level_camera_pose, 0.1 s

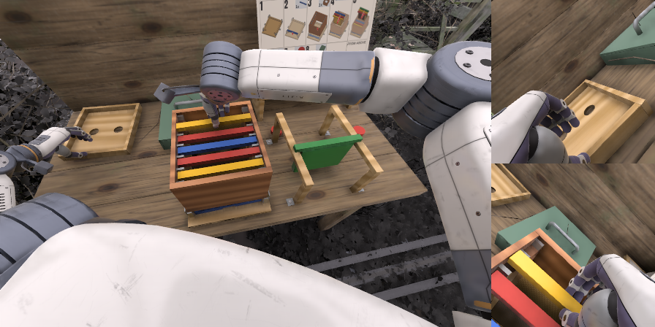R -89 367 386, 0 100 1, -35 -1 94, 15, tips 15 31 124, 21 62 125, 5 60 125, -12 58 121, -28 59 109. L -560 505 402, 7 91 42, -15 43 -89, 37, tips 15 -21 125, 21 -72 125, 4 -73 125, -12 -73 122, -28 -75 110. Base. Head 19 57. Camera 572, 0 84 55, 100 0 0
R478592346500600501465499594015t500500500i500500500m500500500r500500500l500500500 L360626350507591542485543411037t500500500i500500500m500500500r500500500l500500500 B500500500 E500500

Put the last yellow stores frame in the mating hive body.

R478595346500600501465499594000t499512496i500493498m500497499r500499500 Lt500500499m500501500
